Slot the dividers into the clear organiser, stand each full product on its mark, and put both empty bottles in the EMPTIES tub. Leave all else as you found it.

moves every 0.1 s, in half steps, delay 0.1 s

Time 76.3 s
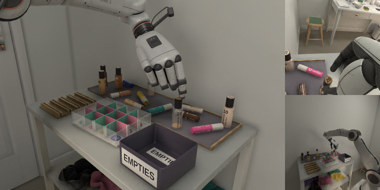C522 R526563419533594511531500405026t521533676i521600678m509560602r486557592l470555582e432494355

R479502530500466500500m500501502l500501502
R480514533500464500500m500501502
R478518532500464500500t500502500i500498500m500502502
R478520532500464500500
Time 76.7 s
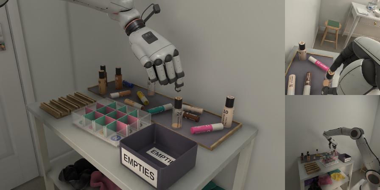C522 R521564427528594519556500417027t521533676i521600678m509560604r486557594l469555584e427490351

R478520532503464499500t500501500i500499500l501500501
R478520532503464499500t500501500i500499500l501500500
R478518532500464500500t501505499i501495499m500500497r500500497l501501498
R478518532500464500500t500499500i500500501m499500500r500500501l501500500
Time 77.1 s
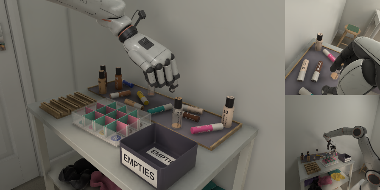C522 R516569435522594526576500435025t521535676i521599678m509562605r486557593l470555584e424487348

R479518530502462501500t500503500i500497500m500500499r500500499l500500499
R479518530502462501500t499499501i499500500m500500502r500500501l500500502
R481516531502464501500t500502500i500496499m500500501l500500501
R480516533503464499500t500499500i500501500m500500502r500500501
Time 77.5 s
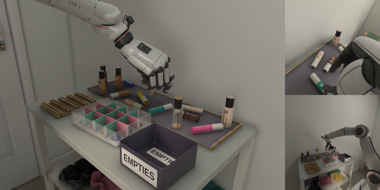C522 R512573443514594531591500459022t521537676i522597678m509562604r486557593l470556584e422486345

R480520533503464499500
R480520533500462500500t500503500i500498500m500500499r500500499l500500499
R481520531500462500500t500500501i499499500m499500500r500500501l501500500
R481518531502464501500t500502500i500498500r500500499
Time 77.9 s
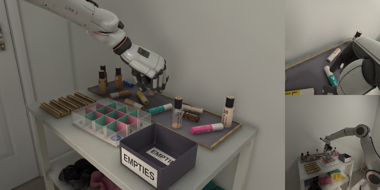C522 R507578451505594533599500485020t521538676i522596678m509561605r486557593l470555584e422485344

R481520531502464501500t500499500i499500500r500500501l500500501
R483518532502466501500
R484518530502468501500
R486514525502472501500
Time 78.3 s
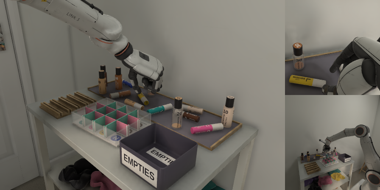C522 R502583458496594533599500512020t521537676i521596678m508561605r486557594l469555585e424486345

R491510518503478499500
R495504513503486499500
R495504507502492501500
Ri501500500l501500500
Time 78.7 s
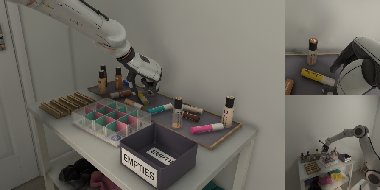C522 R500585463491594533596500526021t521537676i521596678m508561605r486557594l469555585e425487346

hold
R501498498500500500500
hold
hold
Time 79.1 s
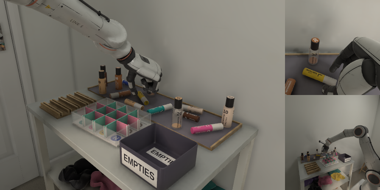C522 R500585463491594533596500527021t521537676i523596678m508561605r486557594l470555585e425487346

R504504501
R509512504t500502500i499499500
R509526504500498500500t500508500i500493500
R507532503t500511500i500489500
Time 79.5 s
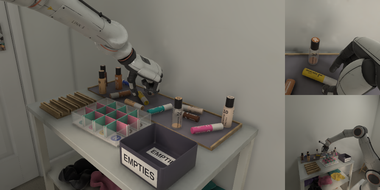C522 R501587464490594533596500527019t521538676i522596678m508561605r486557594l470555585e427488348

R504530501t500502500i500495500
R501518498t500504499i500496499m500500499r500500498l500500499
R499506497t500501500i500498500m500501500r500500499
Rt500503500i500497500
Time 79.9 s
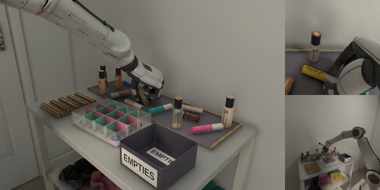C522 R502593464490594533596500528007t522546676i523587678m508562605r486557593l470555584e428489350

Rt500498500i500501500m500500501r500500501
Rt500503499i500497499m500500499r500500499
Rt501508498i501492498m500500495r500500496l501500496
Rt501512497i501489497
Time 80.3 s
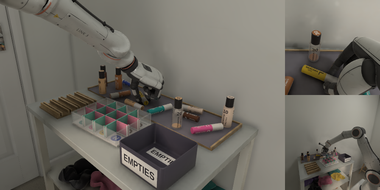C522 R502593464490594533596500528006t522547676i523585678m509562603r486557592l470556583e428489350

Rm500500495r500500496l501501496
Rt501511497i501490497m500500496r500500496l501501496
Rm500500496r500501496
Rm500500496r500501496l500501497
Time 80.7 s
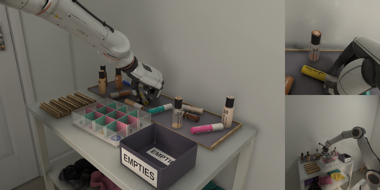C522 R502593464490594533596500528005t521548676i523584678m509563598r486557587l470557578e428489350

Rm500500496r500501496l500501497
R501490498m500500496r499501496l500501497
R499482497m500500496r499501497l500501497
R495470491494500498500m500500496r499502498
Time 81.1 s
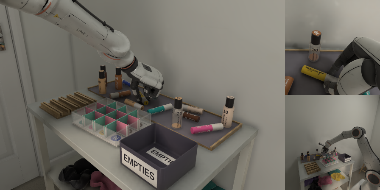C522 R502592464490594533596500528005t521548676i523584678m509563593r486558582l470558574e427489349

R487462484486500497500
R482458475479502494500m500501498r500502498l500501499
R476462469471502491500
R474464464467502491500
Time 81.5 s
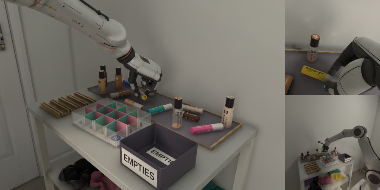C522 R499585460494597521596500527005t521548676i523584678m509564590r486560580l469559572e424487347

R472464463465502490500
R470464462463500490500
R470466462462500491500
R473468461462502491500
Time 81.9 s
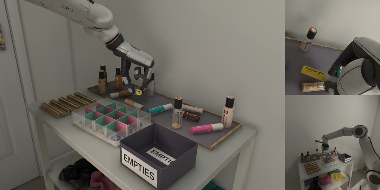C522 R492576449502600493596500526006t521548676i523584678m509564589r486560579l469559572e420486348

R473468461462502491500
R471468460461502491500
R471468460461502491500
R470470462462502491500
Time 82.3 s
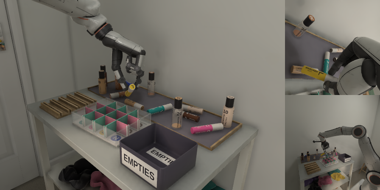C522 R487570441508595470597500525006t521548676i523584678m509564589r486560579l469559572e417488351

R471470460462502491500
R473472461462502491500
R473472461462500491500
R471472458461502491500
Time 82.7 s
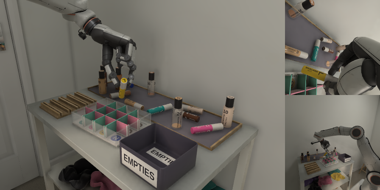C522 R481562431515581444597499525006t521548676i523584678m509564589r486560579l469559572e415489355

R471472458461502491500
R473474459462502493500
R474474457462502493500
R472476457461502491500
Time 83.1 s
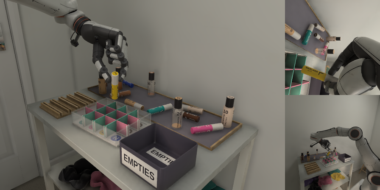C522 R476556422519565426597500524006t521548676i523584678m509564589r486560579l469559572e413491358

R471484458461502491500
R475506460464504492500
R480530464468504494500
R486546475476502495500
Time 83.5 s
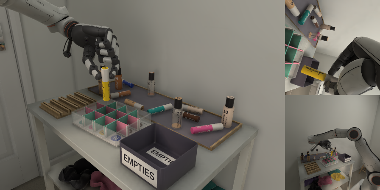C522 R470554413521543412597499523006t521548676i523584678m509564589r486560579l469559572e411493361

R491552486486500499500
R497542490
R500526494
hold
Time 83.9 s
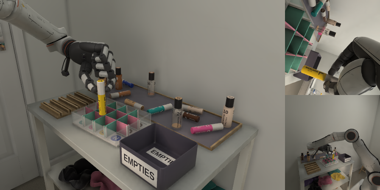C522 R468563410522534409597500523006t521548676i523584678m509564589r486560579l469559572e411495365

hold
R501498498
hold
R501500498
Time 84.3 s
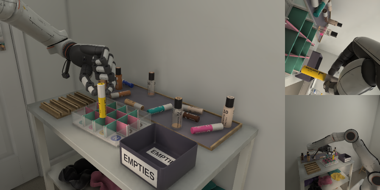C522 R469564410521534409597500523006t521548676i523584678m509564589r486560579l469559572e411495365

R506504496
R510512496500502500500
R509530495
R503546497
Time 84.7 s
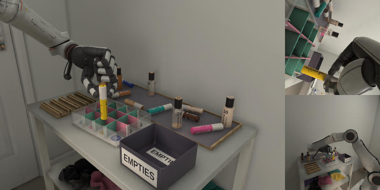C522 R470567410520534408598501522006t521548676i523584678m509564589r486560579l469559572e412497367

R499548497
R499542497
R501530498
R501520498
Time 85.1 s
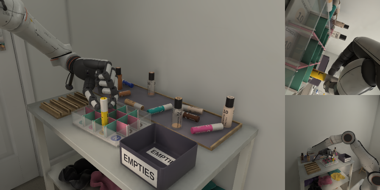C522 R470577410520534408598500522006t521548676i523584678m509564589r486560579l469559572e412500370

hold
hold
Rt501508498i501492498
R500498496t500503499i500497499
Rt500499500i500501500
